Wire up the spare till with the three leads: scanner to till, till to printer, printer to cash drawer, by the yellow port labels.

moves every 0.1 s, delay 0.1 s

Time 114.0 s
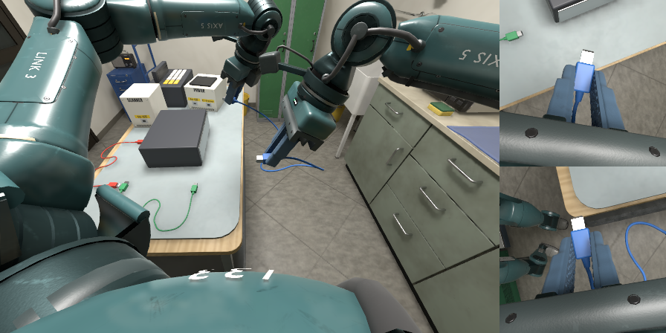C546 R516562316456590502505500600017e599518266 L488565380465589528561500579017e438513333 E530545

R551480492499516496500 L513483487498529498500e485492493
R551480492499516497500 L514484487498529498500e486494493
R552480491499516497500 L514483487497529498500
R552480491498516497500e521488465 L514483486497529499500
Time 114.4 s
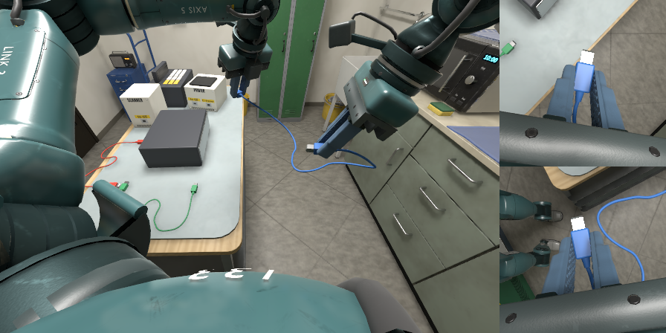C546 R538554313463592511529500596017e611513252 L494557375481591536589500546017e432510330 E530545

R553479491498517497500 L513483485498530500500
R552480491498517496500 L513483485498530500500
R551481491498516496500 L513483485497529500500
R552480492498516497500 L513483485497529500500
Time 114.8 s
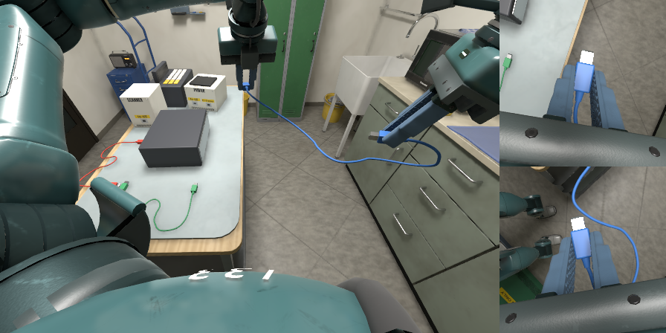C546 R563544309471594517553501585017e618510238 L500549368500593536600500500017e428510328 E530545

R553480491498516497500 L513483485497529500500
R553480490498516497500 L513483484497529501500
R551481490498516497500e505494478 L513483484497530501500
R549484491498516498500e503494481 L513483484498530501500
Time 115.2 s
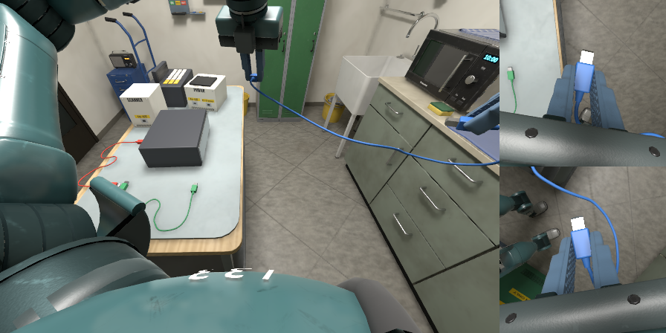C546 R582537305478596520570501572017e621508228 L505543362512595530593500463017e427509328 E530545

R538494493498512498500 L512483484498529501500
R528504495498509498500 L511484484498529502500e505494499
R516510498499505499500 L511485484498529503500
R507512499 L511488485499527502500
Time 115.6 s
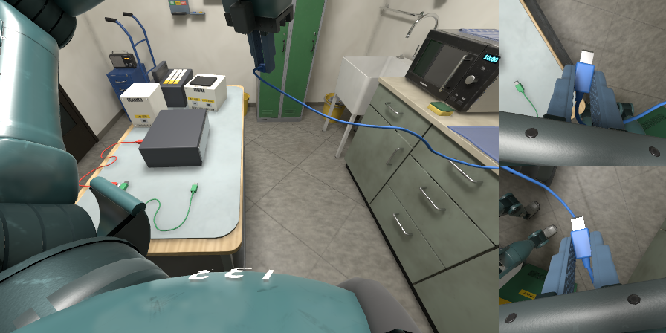C546 R598536303484597521581501559017e623509223 L511535355521596518565500424017e430507328 E530545

R501508500 L508497488499521502500
L505507492499515501500
L503511495499509501500
L501512498500504500500
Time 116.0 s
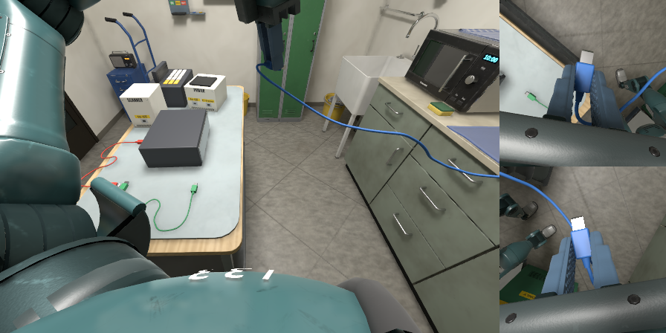C546 R598538303484597521581501559017e624510223 L514536351523597512545500411017e431509329 E530545

hold
L500503500
hold
hold
hold
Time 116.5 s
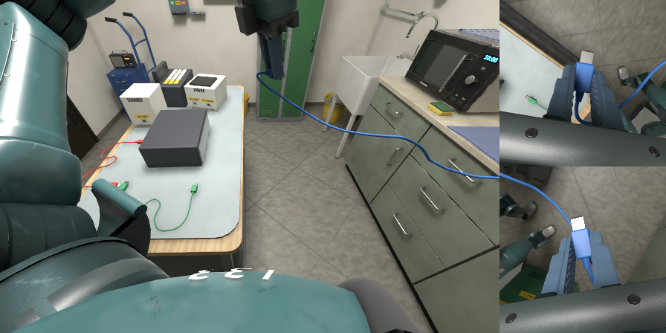C546 R598538303484597521581501559017e624510223 L514538351523597511544500410017e431509329 E530545

B499501500
B498502500
B497504499
B496506498
B494508498
